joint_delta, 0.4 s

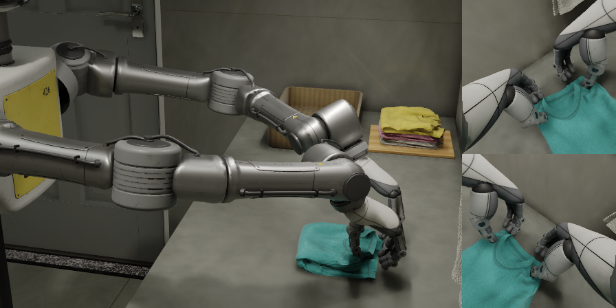R joints 87 33 -86 49 -85 45 -153, 821 -35 39, -8 17 -98, 98 19 -4, 30, tips 15 28 134, 25 73 135, 7 73 135, -12 74 131. L joints 74 35 -65 75 61 -59 52, 820 68 39, -7 -18 -98, -98 18 4, 30, tips 15 -28 134, 25 -74 135, 7 -74 136, -12 -74 132. Torso joints 545. Base. Camera 810 -1219 726, -20 90 -38, 98 22 0

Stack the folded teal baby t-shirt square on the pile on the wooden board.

R496491499483475450504499t500500500i500500500m500500500r500500500 L494487497477448542508499t500500500i500500500m500499500r500500500 B500500500
